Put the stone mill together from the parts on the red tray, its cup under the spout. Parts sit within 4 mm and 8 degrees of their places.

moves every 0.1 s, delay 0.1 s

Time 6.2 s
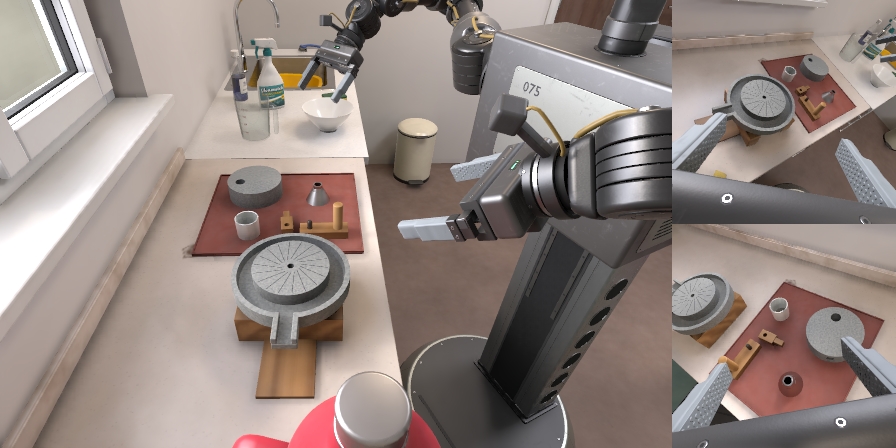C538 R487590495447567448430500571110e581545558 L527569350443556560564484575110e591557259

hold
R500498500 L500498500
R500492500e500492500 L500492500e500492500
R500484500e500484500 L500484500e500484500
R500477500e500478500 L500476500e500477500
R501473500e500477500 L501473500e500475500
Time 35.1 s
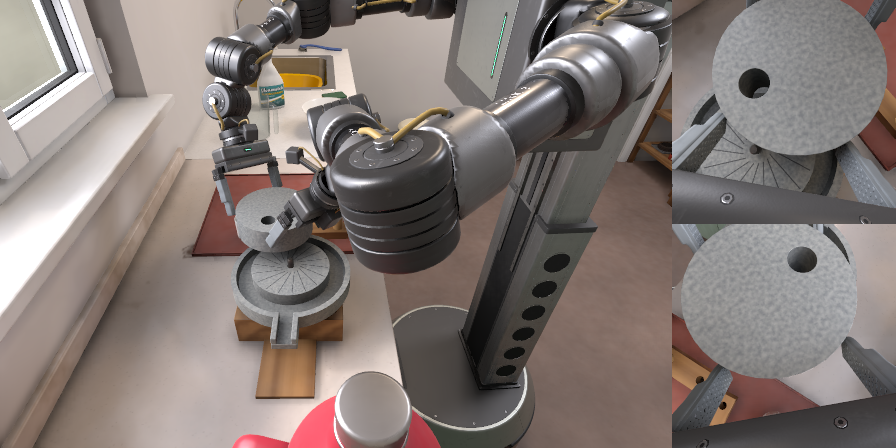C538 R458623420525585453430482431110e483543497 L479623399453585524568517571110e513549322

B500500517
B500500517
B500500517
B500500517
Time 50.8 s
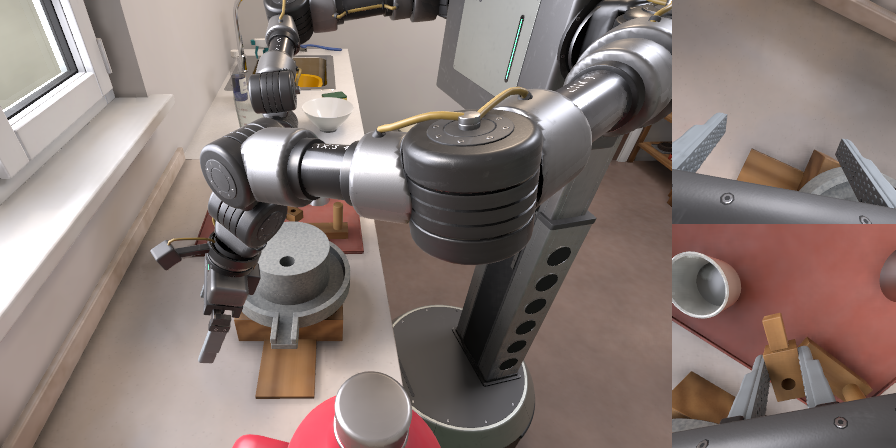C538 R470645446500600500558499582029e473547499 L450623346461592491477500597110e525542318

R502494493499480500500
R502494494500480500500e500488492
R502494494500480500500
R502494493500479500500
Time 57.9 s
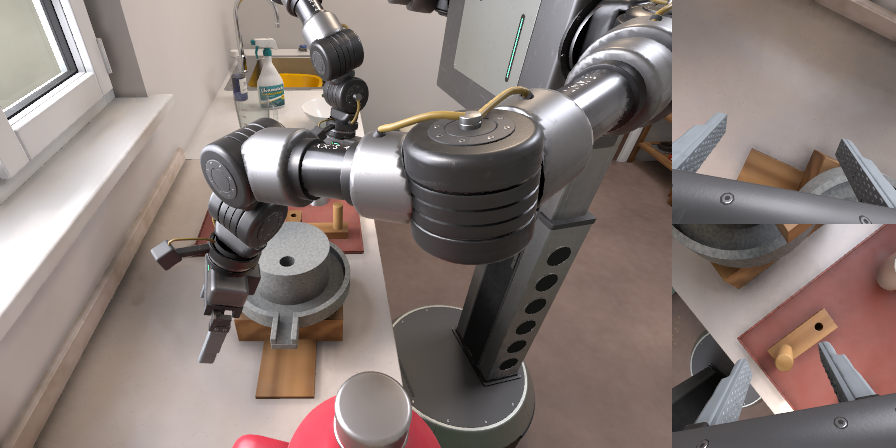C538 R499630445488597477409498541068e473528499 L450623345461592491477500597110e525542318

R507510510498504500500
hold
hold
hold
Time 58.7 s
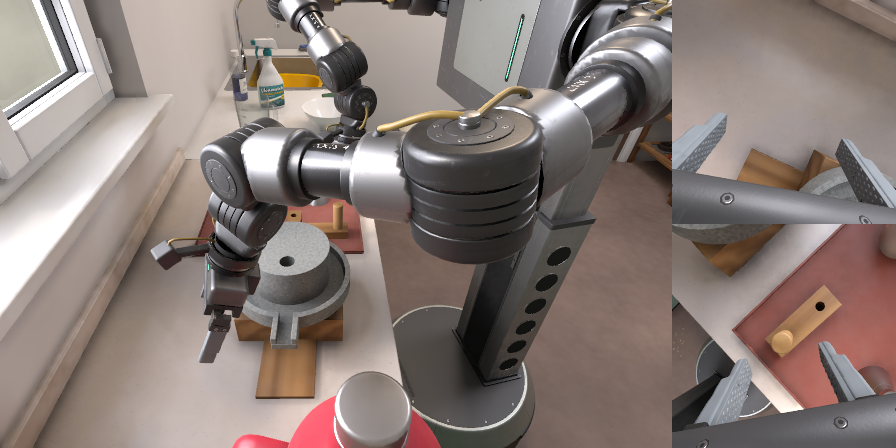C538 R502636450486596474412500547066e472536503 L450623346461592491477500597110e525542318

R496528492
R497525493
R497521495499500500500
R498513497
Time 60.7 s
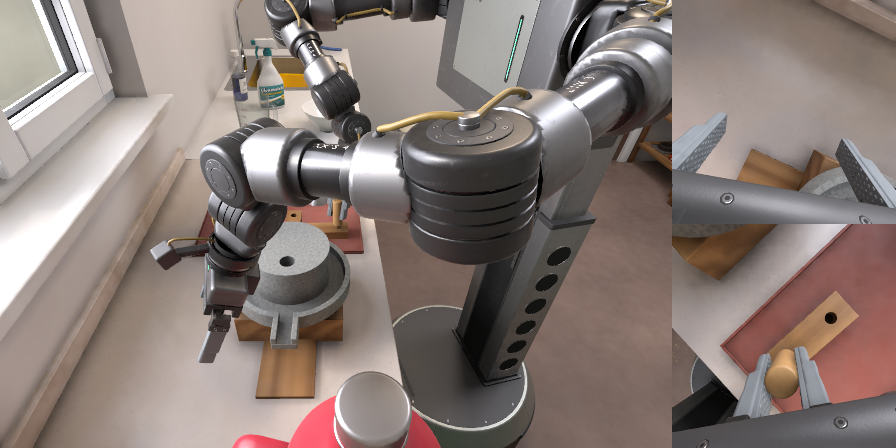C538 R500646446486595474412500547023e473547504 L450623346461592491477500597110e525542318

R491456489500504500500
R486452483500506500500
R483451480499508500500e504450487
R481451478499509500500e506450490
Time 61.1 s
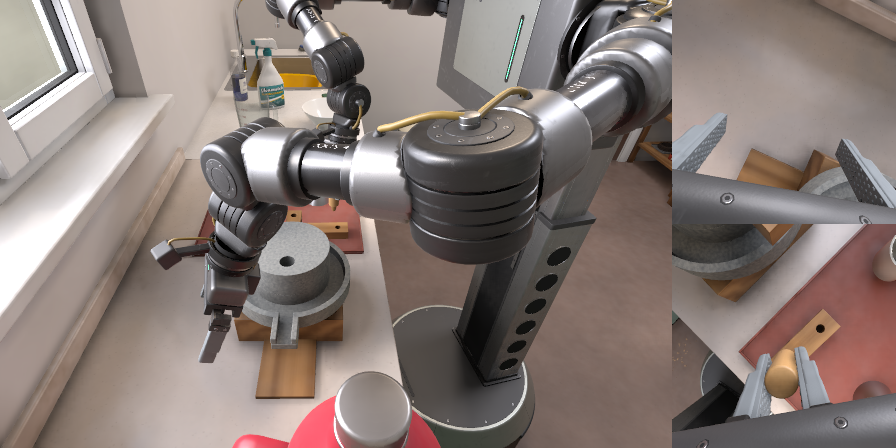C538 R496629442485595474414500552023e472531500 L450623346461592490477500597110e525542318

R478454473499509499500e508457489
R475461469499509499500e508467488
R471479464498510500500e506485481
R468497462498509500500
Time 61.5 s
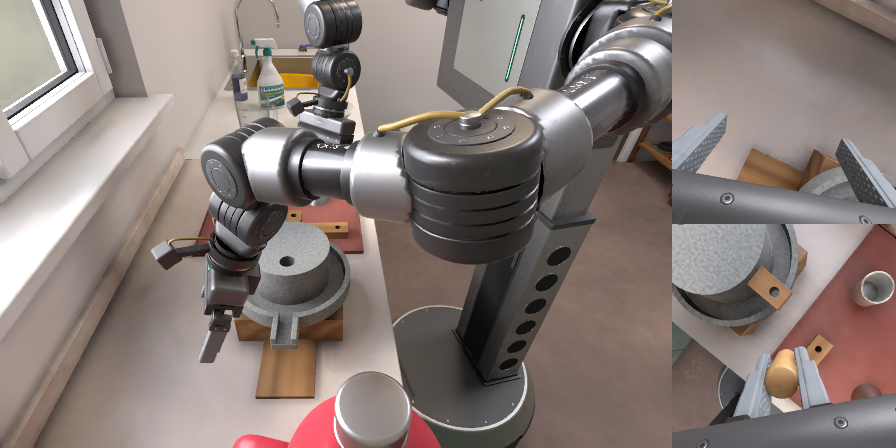C538 R488610431482595475422502562023e475513495 L450623346461592490477500597110e525542318

R472507467498507500500
R479509476499505501500
R490507487499503501500
R497503496
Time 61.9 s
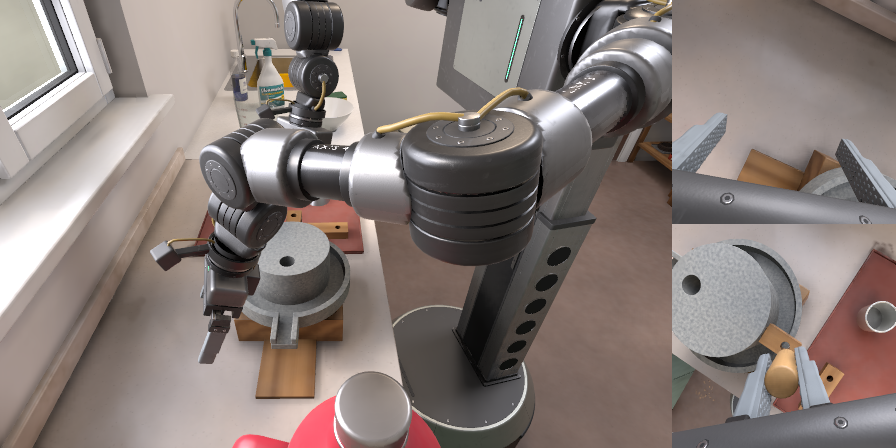C538 R477611418480595475429503570023e476515487 L450623345461592491477500597110e525542318

hold
hold
hold
R500506500
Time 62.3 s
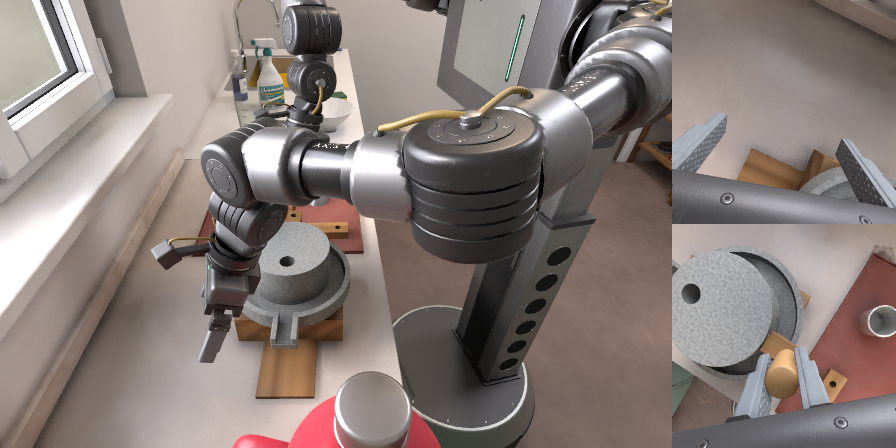C538 R476612417479594475429503571023e476516486 L450623346461592491477500597110e525542318

R501512500
R501514499
R501513499
R500512499
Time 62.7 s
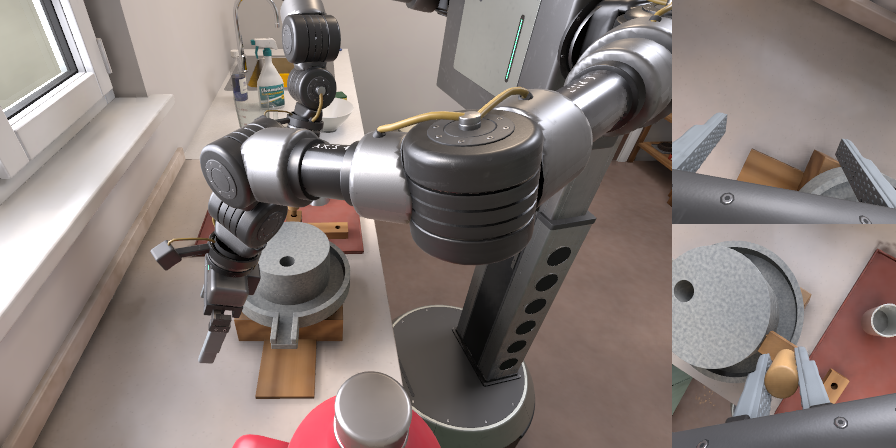C538 R476615417479594475429503571023e476519486 L450623346461592491477500597110e525542318

R500511499
R500506499
hold
R500501500
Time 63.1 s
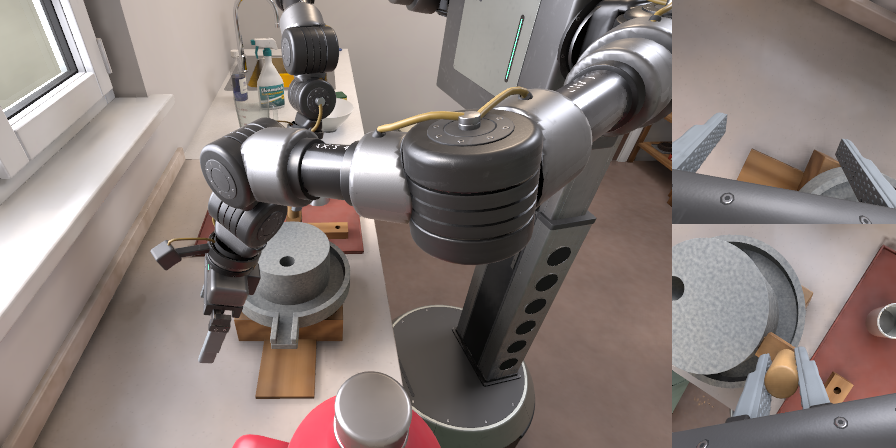C538 R476619417479595475429503571023e475523485 L450623346461592491477500597110e525542318

hold
hold
R500501500500500500523
hold
hold
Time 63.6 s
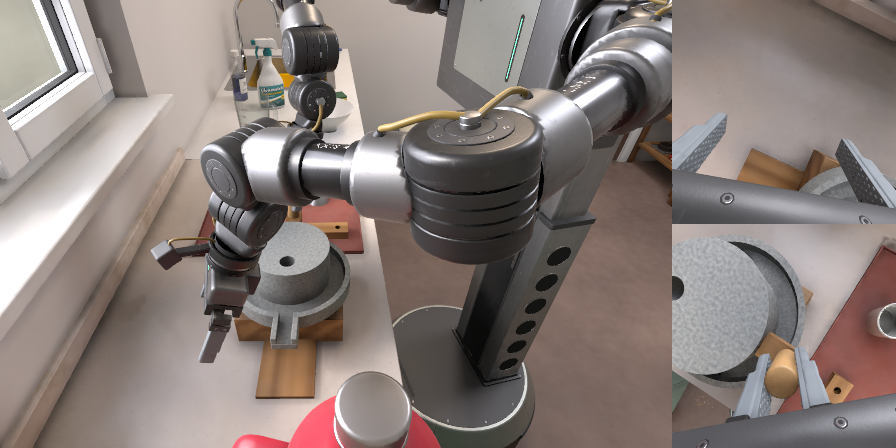C538 R476619417479594475429503571026e475523485 L450623346461592491477500597110e525542318

hold
hold
hold
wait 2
R503485503500500500504
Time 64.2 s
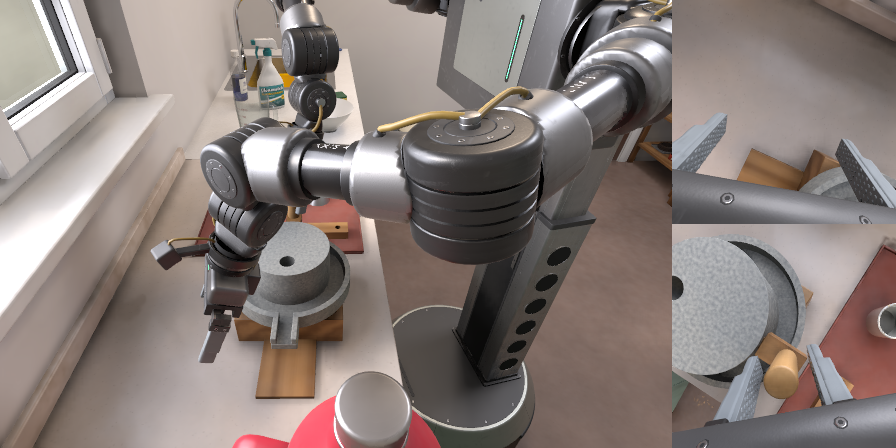C538 R476620417479594475429503571046e475523485 L450623346461592491477500597110e525542318

R506471507500500500508
R508459510
R510459514500500500504e506464513
R510472525501499500500
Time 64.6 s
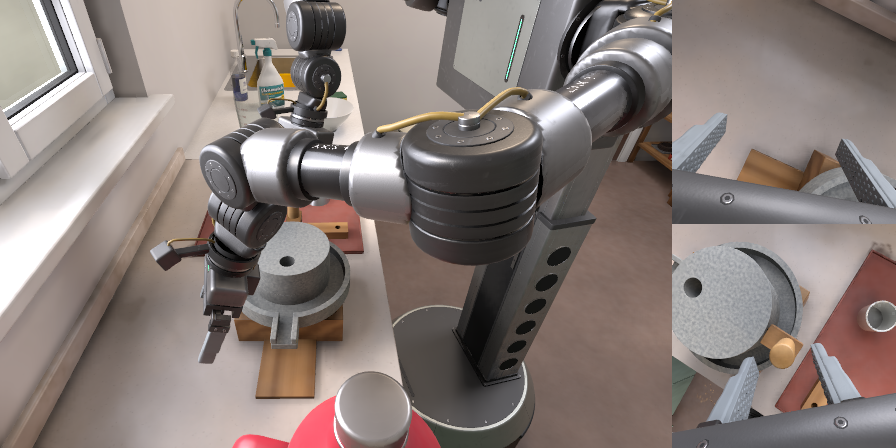C538 R479608419479594475429503571058e476516488 L450623345461592491477500597110e525542318

R509493538501498499500
R507514547501497499500
R505526551501496500503
R505531552501496500500
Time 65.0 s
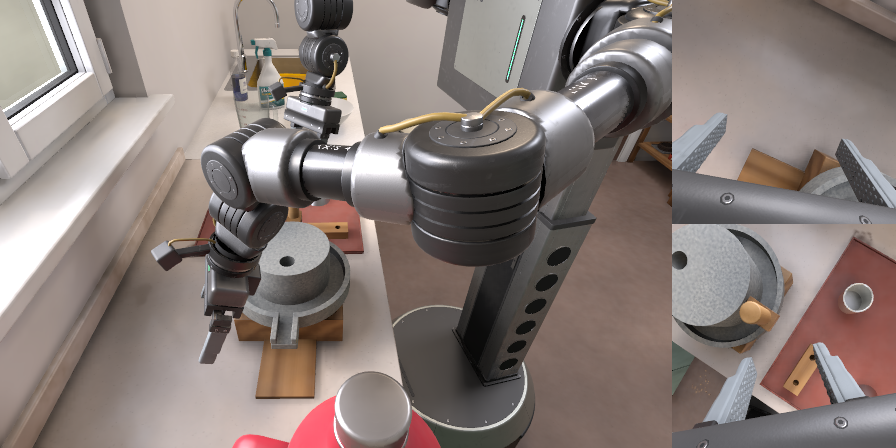C538 R482607435480595475427503569061e476510499 L450623345461592491477500597110e525543318

R506532551502496500507
R507532551502496500500e499526546
R507532551501496500500e503526551
R506532552501497500500e507530555
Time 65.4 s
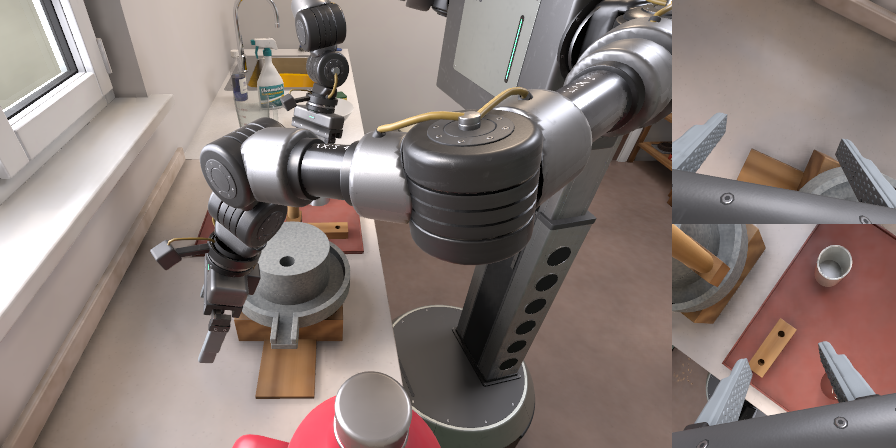C538 R484619455481595476423501564068e474521517 L450623345461592491477500597110e525543318

R505532552501497500500e512533558
R506533552501496499500e518532561
R506531549501496499500e523530560
R505525541501497500500e525529553
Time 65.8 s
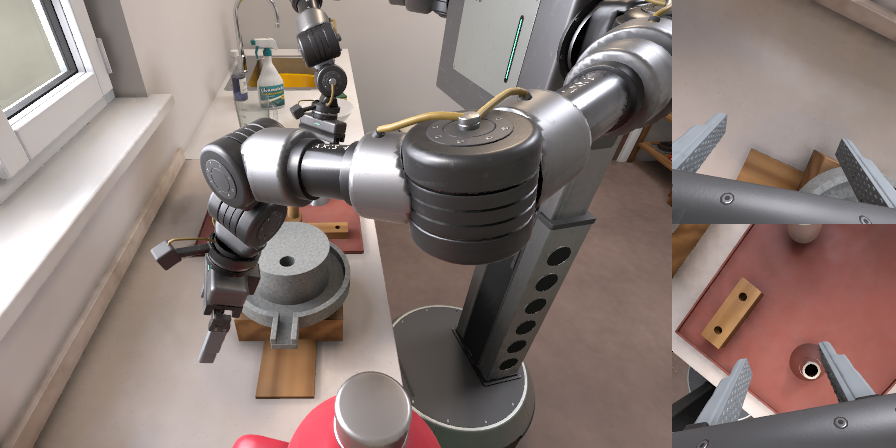C538 R486633476483596476420501560068e478533541 L450623346461592491477500597110e525543318

R504518531e524525540
R502510517
hold
R499500500500499500500
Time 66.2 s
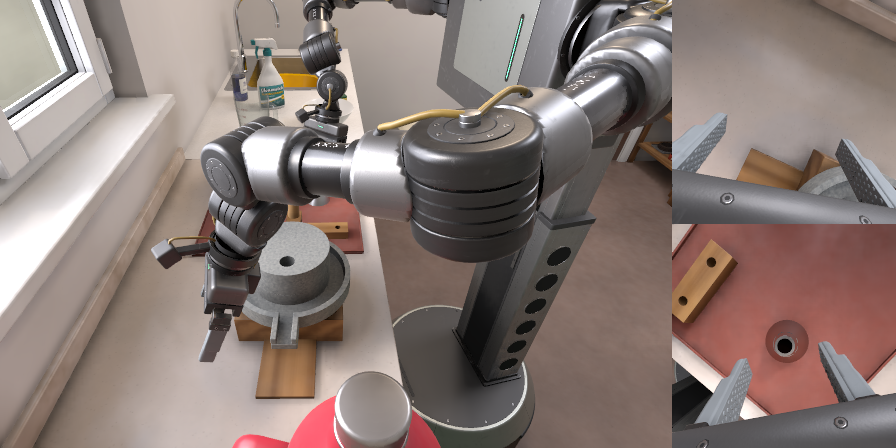C538 R488639487483596476419500559068e487543557 L450623346461592490477500597110e525542318

hold
R500500500
hold
R500507499500501500488
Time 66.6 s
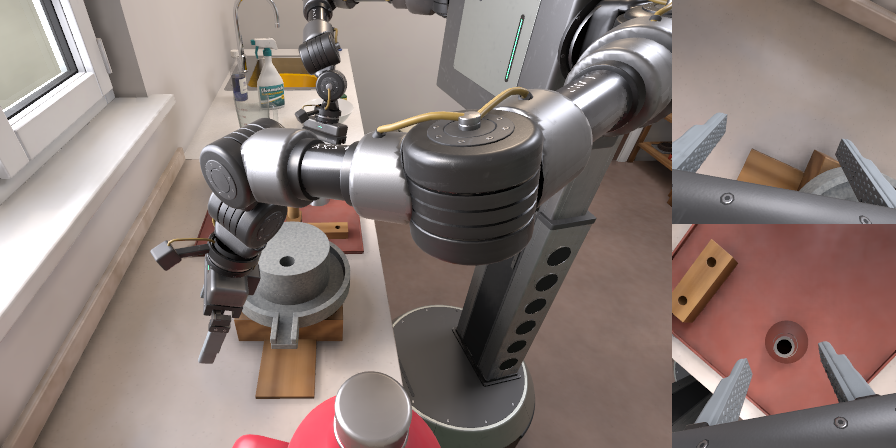C538 R488639487484596476418500558068e487543558 L450623345461592491477500597110e525542318

R498518496
R498525494500500501478
R498524495
R498520497
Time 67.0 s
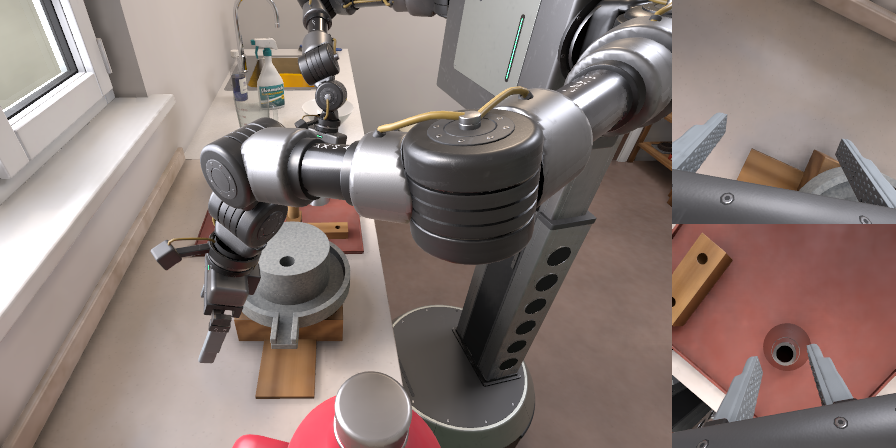C538 R487646485483596476419500558046e487547556 L450623345461592491477500597110e525542318

R499517498
R499513498
hold
hold
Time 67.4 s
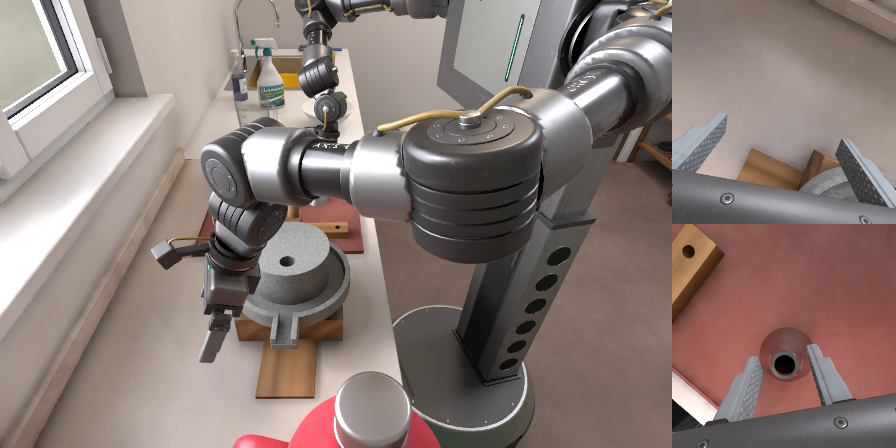C538 R486653484483596476419500558046e487553555 L450623346461592491477500597110e525542318

hold
R501500501500500500460
R501500501500500500460
R500500500500500500460
R500500500500500500460
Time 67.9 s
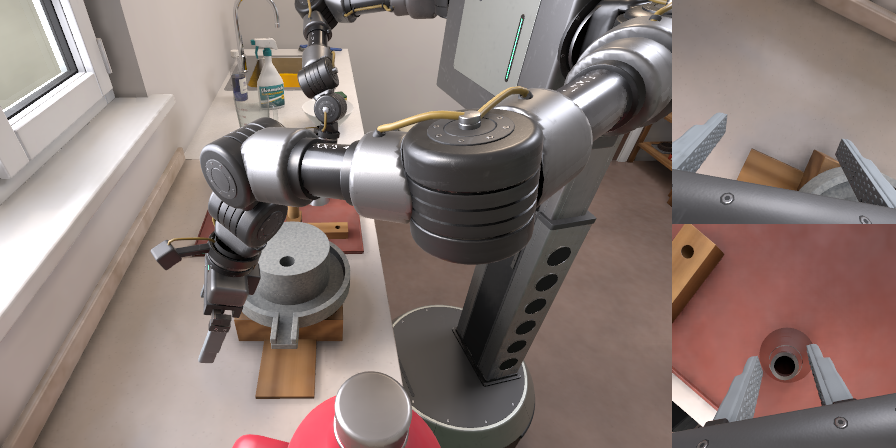C538 R486653485483596476419500558044e487553555 L450623346461592491477500597110e525542318

R500500500500500500471
hold
hold
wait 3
R500485499499501499500 L503493510505500501500
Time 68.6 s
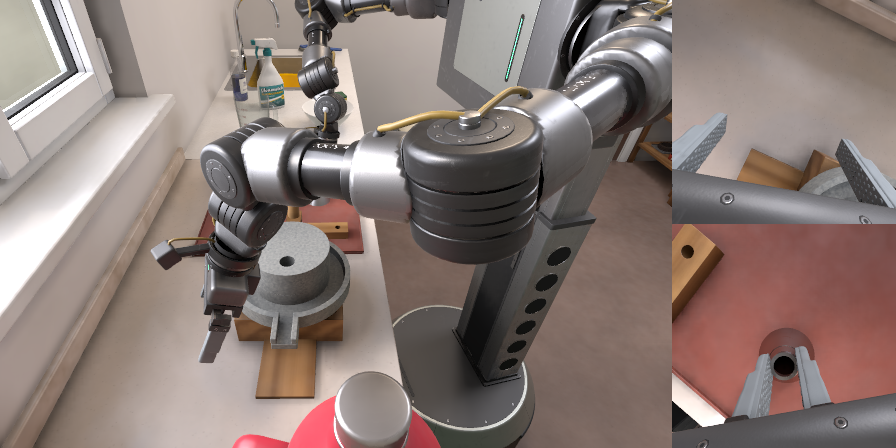C538 R486653485482596476419500558024e487553555 L450623346461592491477500597110e525542318

R500471498498502499500e498479504 L505485522511501502496
R498464495493505499500e505478513 L508477532516502502500
R497468491487508499500e514486524 L510474537518502502494
R496472489483511498500 L511473541520502503500
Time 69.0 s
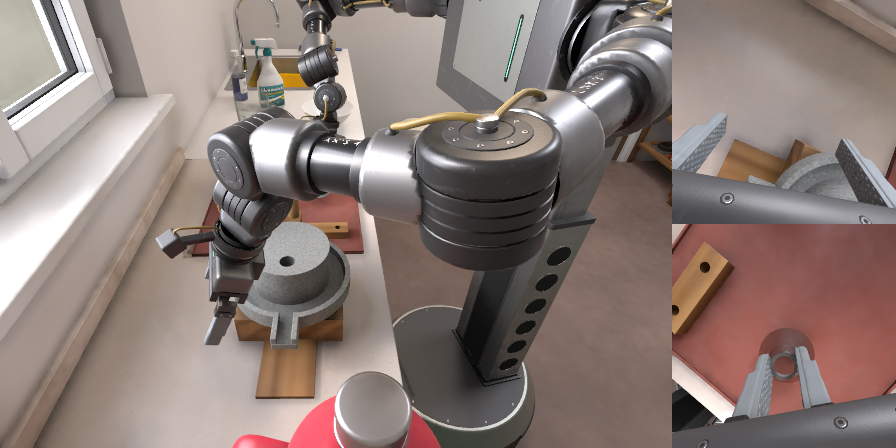C538 R486644484483595473421503561024e488548557 L452618353459591502478488597106e528542315

R495475489482511497500 L511473543520502503500
R495476489482510496500 L511474543521502502500
R495476488483510495500 L511474542521503502491
R496476488483510495500 L512475541521503502500
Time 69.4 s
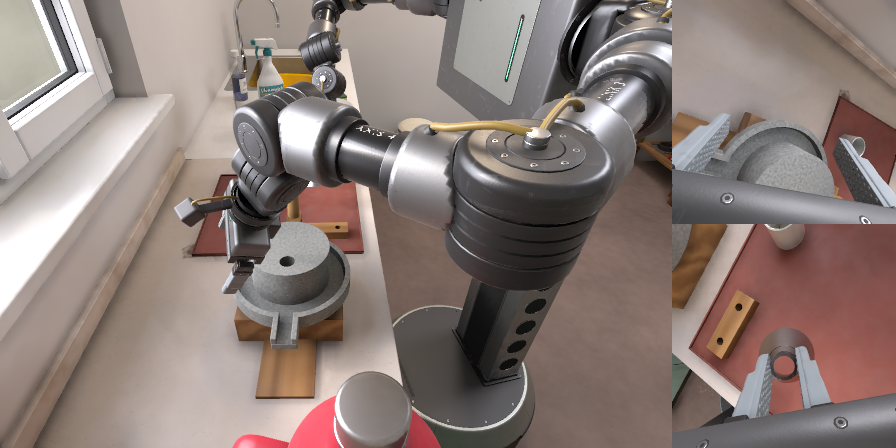C538 R484633479481587454431521569024e496546568 L456607370456585528482461590104e533542310

R496475488482509495500 L512475542521503502500
R496475489482509494500 L512476542521502502500e508512495
R496476490482508493500 L511476543521502503500e507512496
R495476490483508493500 L512478543520503503500e506516498
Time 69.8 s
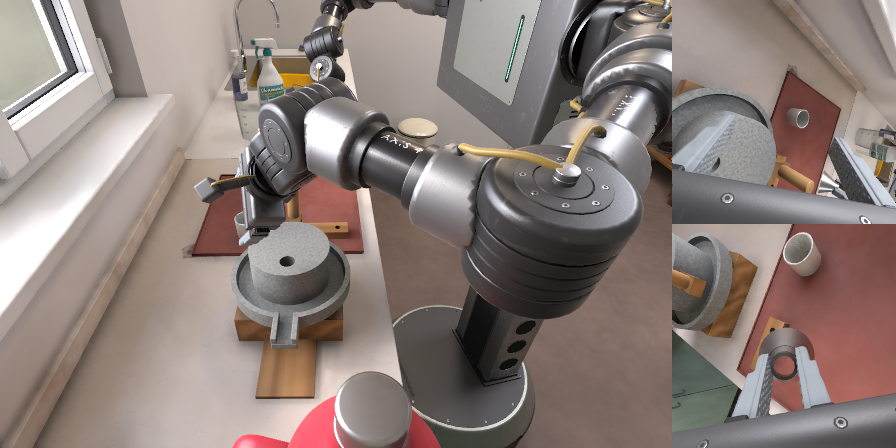C538 R483623474480575437443543570024e503546576 L461597386455573552486437576095e536546308

R495476490483508493500 L512479542520503502500
R496475490482507493500 L512480543521503502500
R496475490482506492500 L512483543521503502500
R496475490483506492500 L513486545521503503500
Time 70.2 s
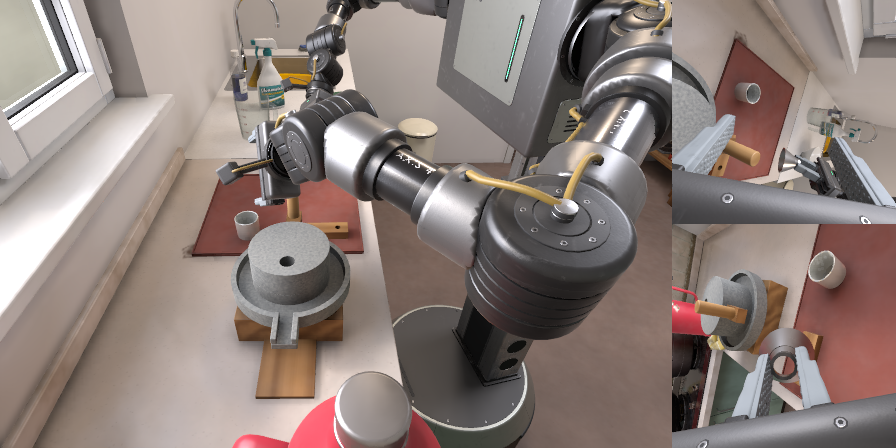C538 R481613470479560423455564562024e508547581 L465588404455554571491418556095e538554308

R496475490483506491500 L513489545521503503500
R496475490482505491500 L514492546520503503500
R496474490482504491500e503502502 L515494546520503502500
R496474491482503490500e501502500 L515495546521503502500
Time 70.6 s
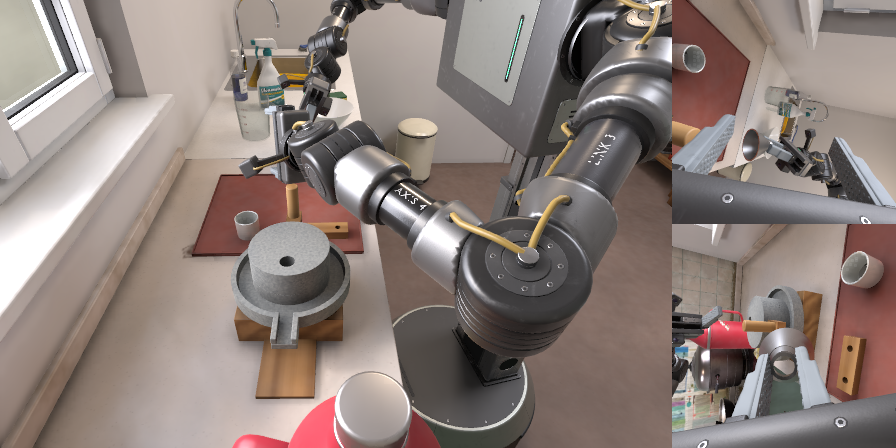C538 R479603466479543412469582548024e511548583 L470584422457530585496405531095e538568313

R496474491483503490500e501503501 L514496543520503503500
R496475491483503490500e500506499 L511497536516502502500
R496474491482502490500e498506498 L509497527512501502500
R496475492482501490500 L505498514507501501500
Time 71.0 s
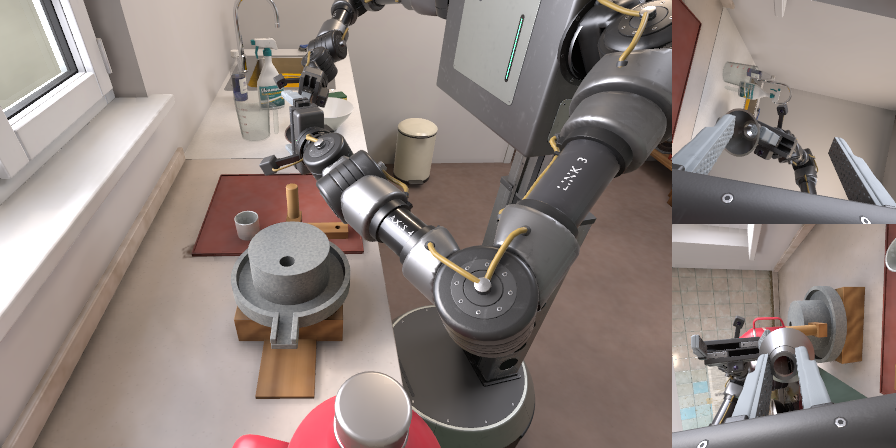C538 R477593463480524405483595527024e512549583 L476582439460506591499400506095e539584323

R497476492483501490500
R497479493486501492500
R498485495490500494500
R499492497
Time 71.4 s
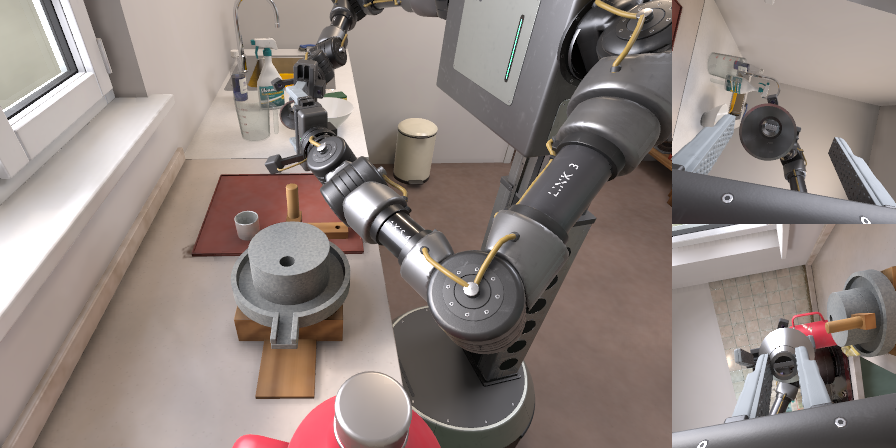C538 R476583460480504402497600505024e511552581 L477581443461500592500400500095e539588326

R500497499498500499500
hold
hold
hold
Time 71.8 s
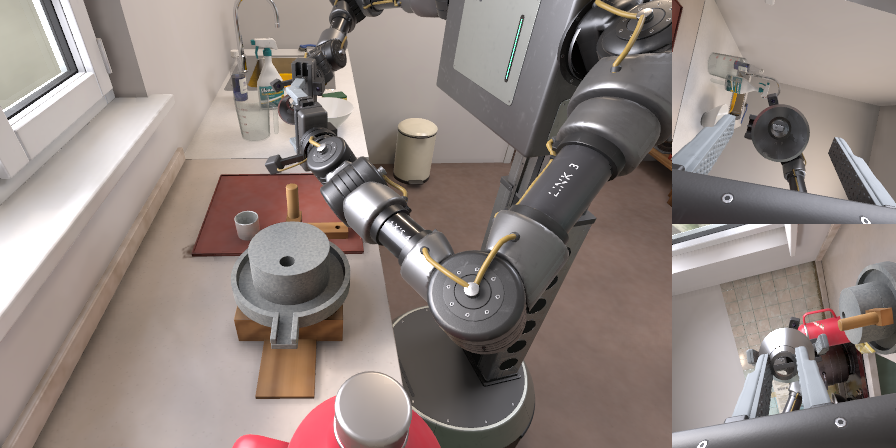C538 R476581459480500402499600500024e510553581 L477581443461500592500400500095e539588326

L500500507500500500496
L499500515500500500489
L498500520
L498500520499500500500e489500514
L499500518e489499513
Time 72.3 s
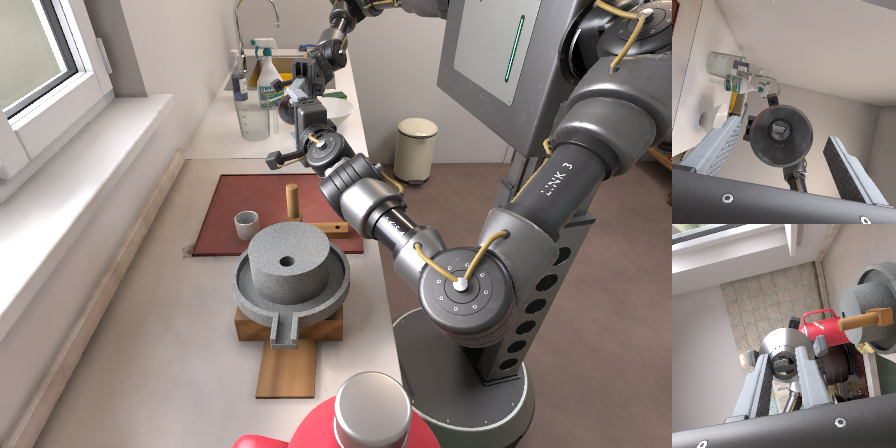C538 R476581459480500402499600500024e510553581 L477581447461500592500400500084e537589330

L499500515
L499501508
L500500503
hold
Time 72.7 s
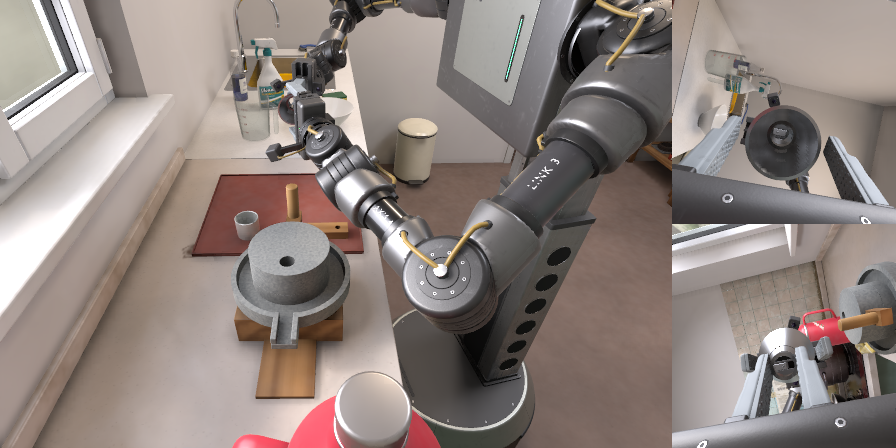C538 R476581459480500402499600500024e510553581 L476581453461500592500400500084e533589334

L501499500500500500460
L500500500500500500460
L500500500500500500460
L500500500500500500460
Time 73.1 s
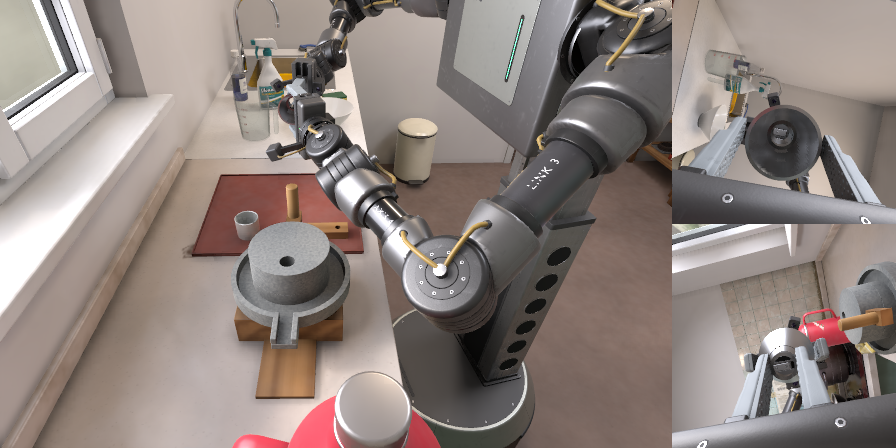C538 R476581459480500402499600500024e510553581 L476581453461500592500400500067e533589334

L500500500500500500490
L500500500500500500490
L500500500500500500490
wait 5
R500499500500500500522
hold
hold
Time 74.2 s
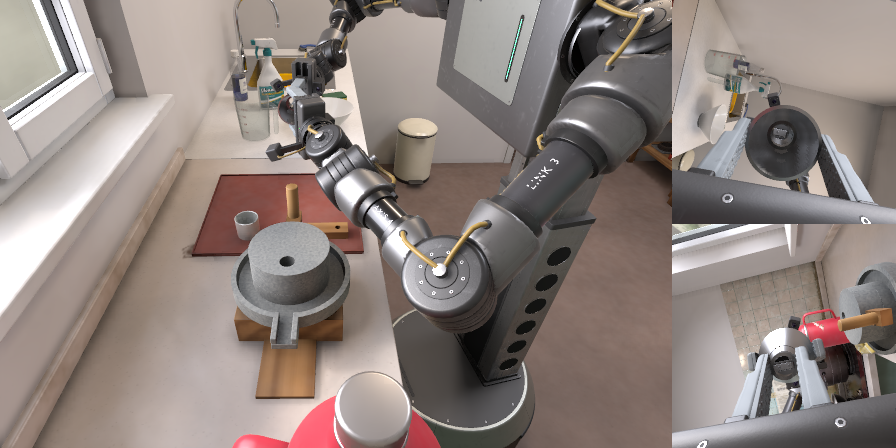C538 R476581459480500402499600500031e510553581 L476581453461500592500400500066e533589334

hold
hold
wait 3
R499500513500500500510 L502500489499500500500
R496502527501500500500 L502500478497500501500
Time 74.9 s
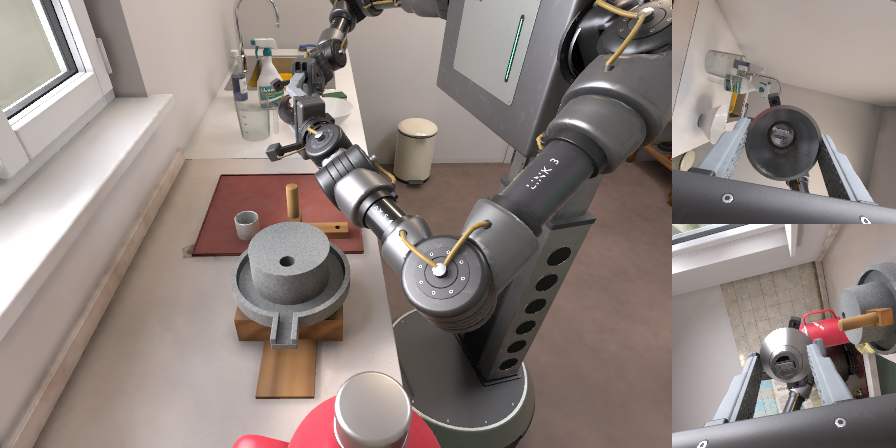C538 R476581459480500402499600500046e510553581 L476582453461500592500400501066e533589334

R490507533506501500500 L502501471492500502500
R484512529511501501500 L501502472486499503500
R478516521516502502500 L499504472482499503500
R474520514519503503500 L498504472481500503500
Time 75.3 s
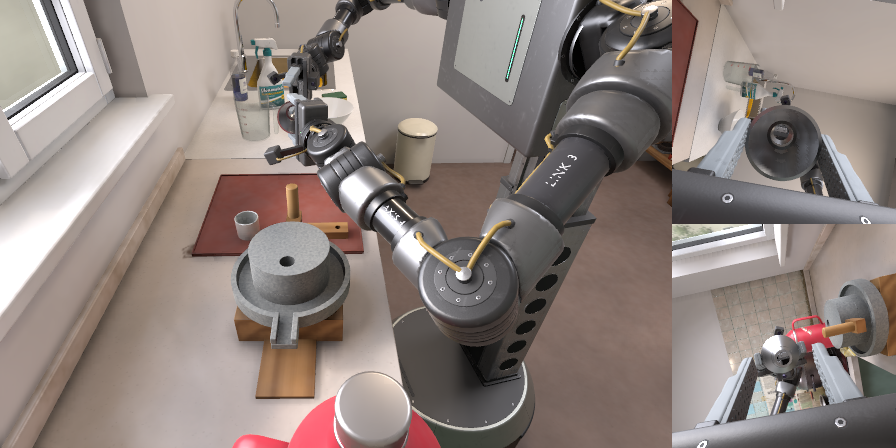C538 R471585471479510403499599510056e517549586 L477582442460512591503401514066e535583326

R473521511520503503500 L498505471480501503500
R474520510520502503500 L500505470480501503500
R475519511520502503500 L500505471480501502500
R475519511520502503500 L500505471480501502500
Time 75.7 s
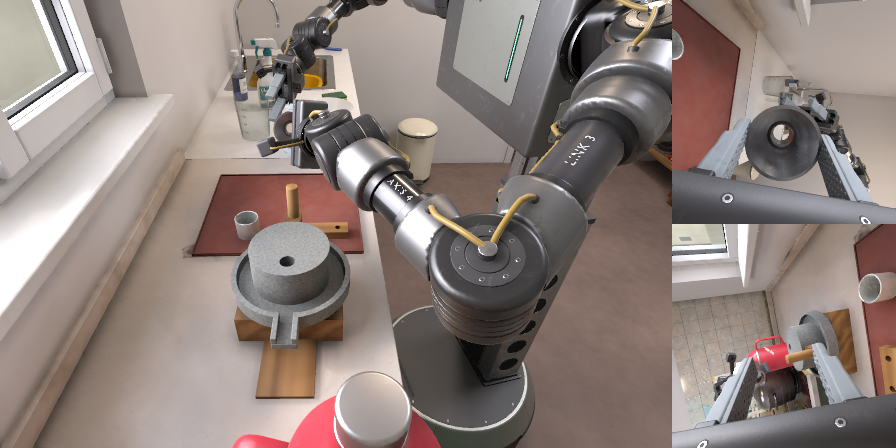C538 R460593476475534409495593537056e515545586 L476584431459534585507409540066e534569317

R475520512520503502500e483488489 L499507472480502502500
R474519512520503502500 L499509471481503502500
R474518512520502503500 L500510471481503502500
R474519512521502503500 L500511471480503502500e496469496
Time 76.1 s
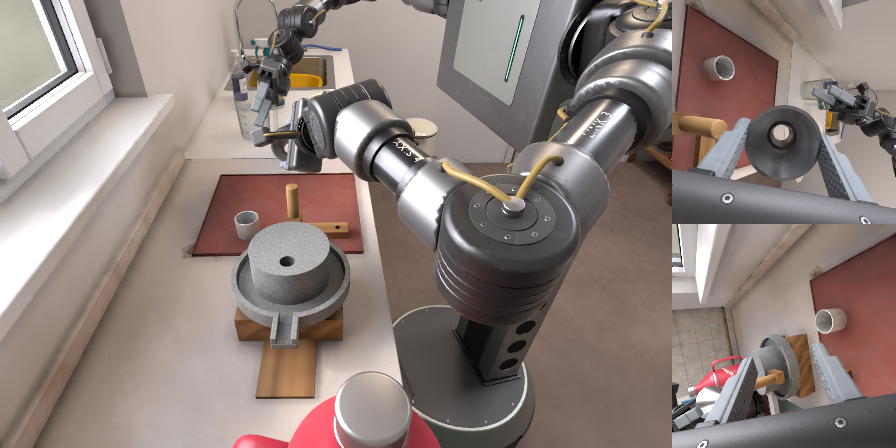C538 R450601481470556423494579560056e509540582 L476587419460554574511423563066e533556313

R475519512521502503500 L500511472480504502500e494470500
R475518512520502503500 L500513472480504501500e494473501
R475518513520502502500 L500515472481504500500
R474518513520502502500 L500515473481505500500
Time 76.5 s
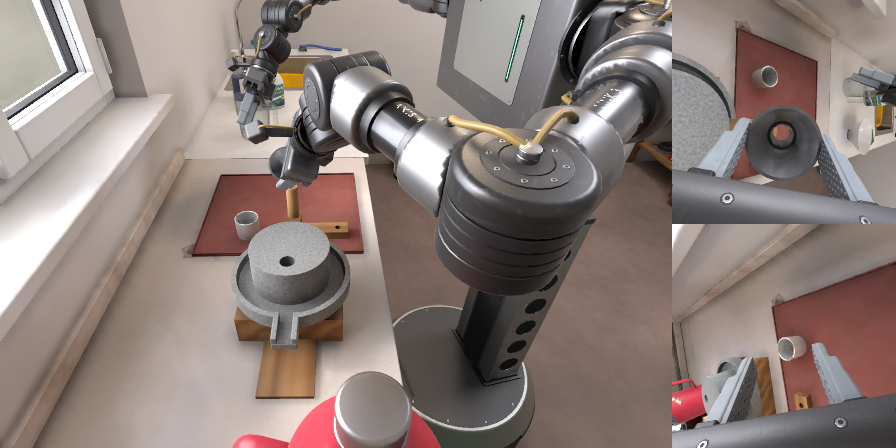C538 R440608486466574442492559580056e500537574 L476592408462571559517443580066e531545312

R474517513520501502500 L500516473480505500500
R476517513520501502500 L501516473480505500500
R475516513521502502500 L501516473481505499500
R475517514521502502500 L500516473481506499500
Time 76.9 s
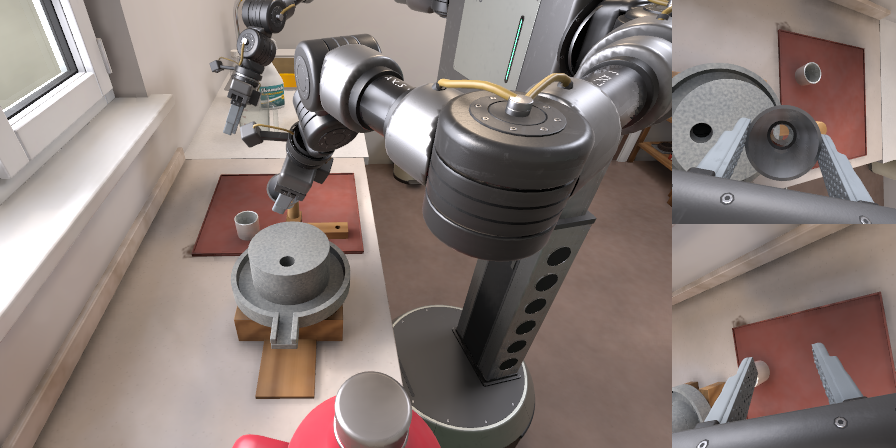C538 R429615491463586464492535593056e491534564 L476599397466585540523466591066e528538314

R475517513520501502500e478493463 L501517472481506498500
R476515513519501502500 L500516473481506498500
R480512511516501502500 L501515475483505498500
R486509508512501501500 L501514479485505498500e492488510
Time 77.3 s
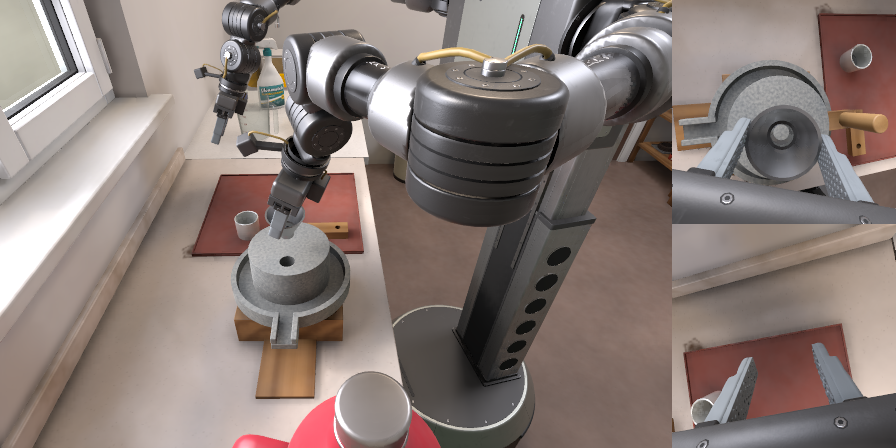C538 R419621496461591489493509599056e482532549 L476605386470593520530489595066e525533318

R493505504507501501500 L501516486490503499500e494489508
R498501501 L500517493e495495507
L500511498498500500500e498501502
hold
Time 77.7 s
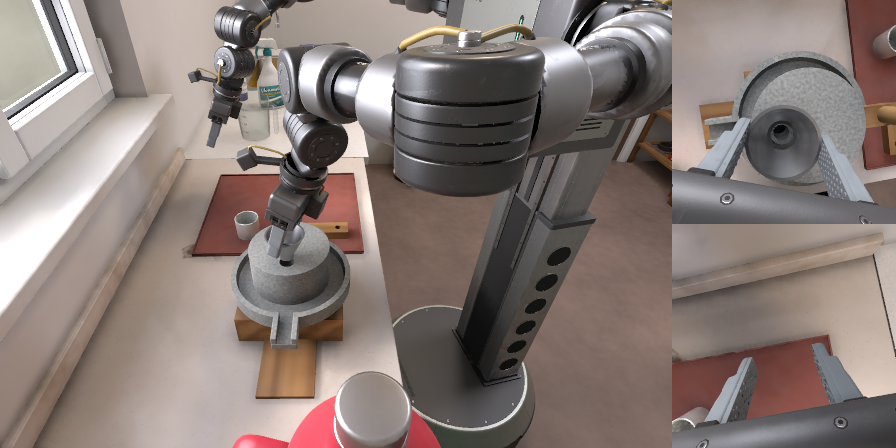C538 R416623498460591497494500600056e479532543 L476612381472596510534500594066e522530322

L501500501
hold
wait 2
L500502499501500500500
L499505498
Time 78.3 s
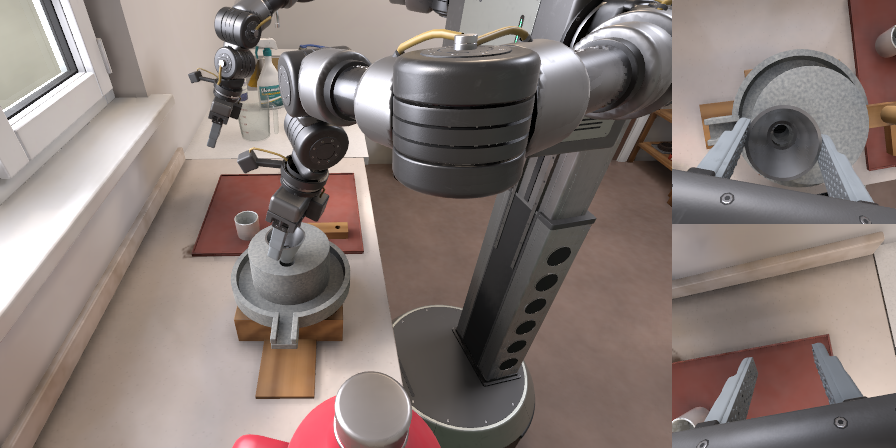C538 R417623498460591497494500600056e479532543 L476612381472596509534501594066e522530322

L499507498
L500506499
L500503500
L500501500
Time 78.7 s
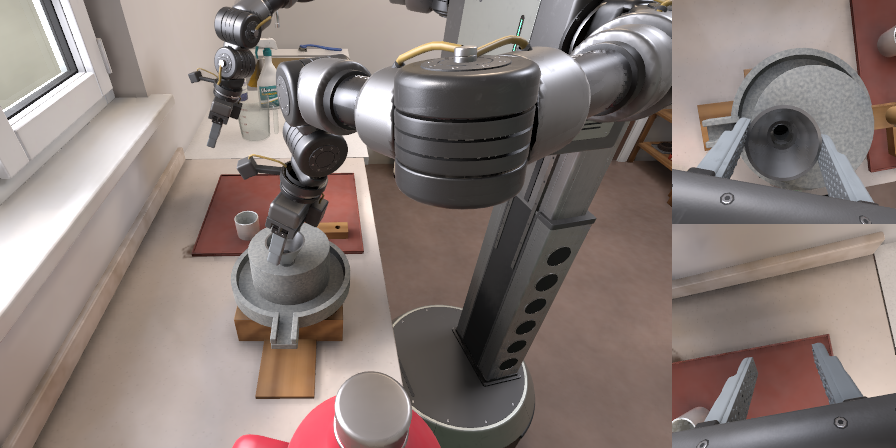C538 R417623498460591497494500600056e479532543 L476615380472596510534500594066e522532321

hold
hold
hold
L500503500
L500506500
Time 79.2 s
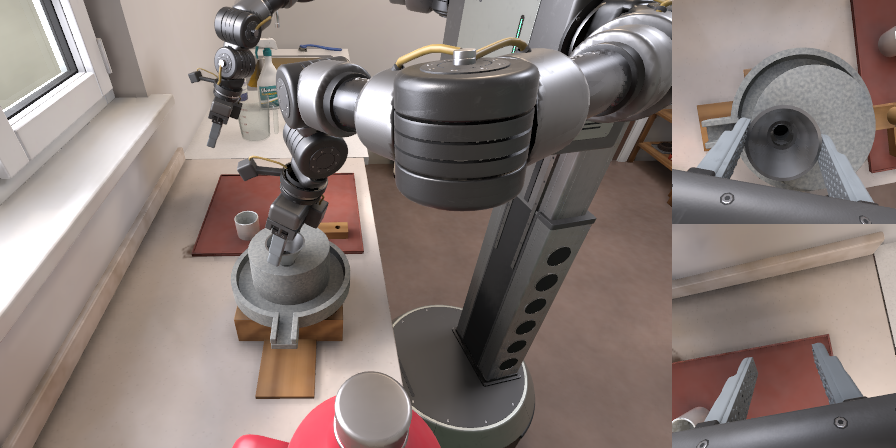C538 R417623498460591497494500600056e479532543 L476615380472596510534500594066e522533321

L501508500
L501507500
hold
L500501500
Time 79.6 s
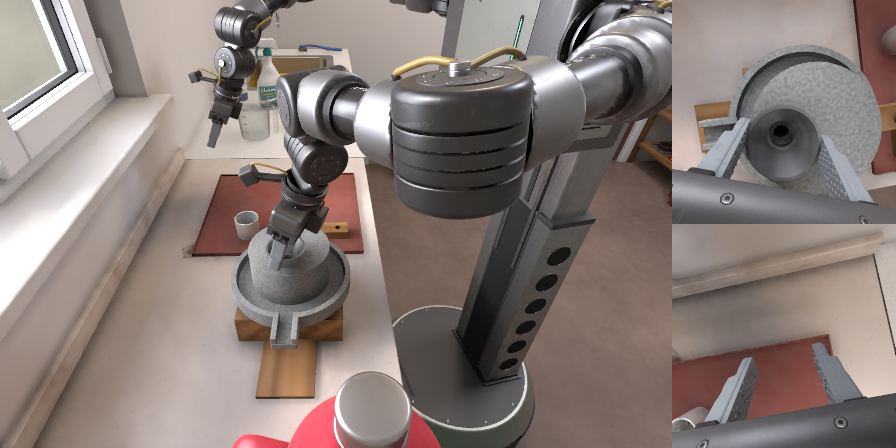C538 R417623498460591497494500600056e479532543 L476618380472596510534500594066e522534321

hold
hold
L500501500500500500522
hold
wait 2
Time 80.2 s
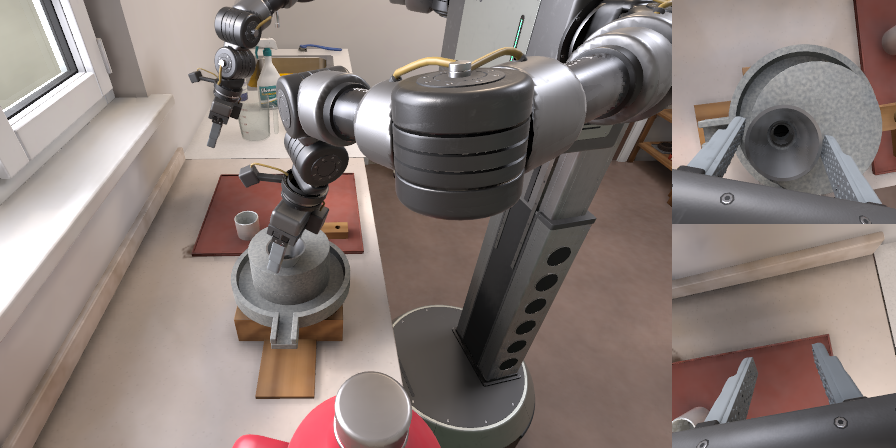C538 R417623498460591497494500600056e479532543 L476618380472596510534500594083e522535321

hold
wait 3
L503486499500500500505
L506472498500500500512
L508458497500500501500
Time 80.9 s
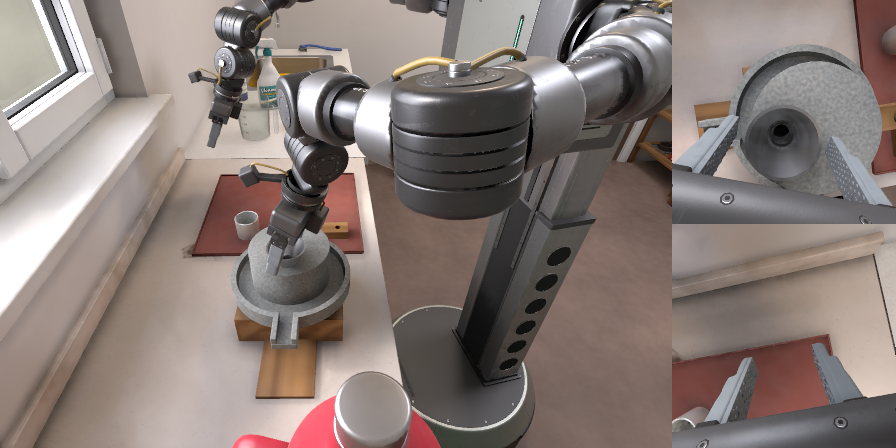C538 R417623498460591497494500600056e479532543 L477617380472596510534500594088e522534321

L506455501500499502500e506466497
L497464519500496505500e493463516
L488478539500494507500e479472535
L482489553500494509500e471484547
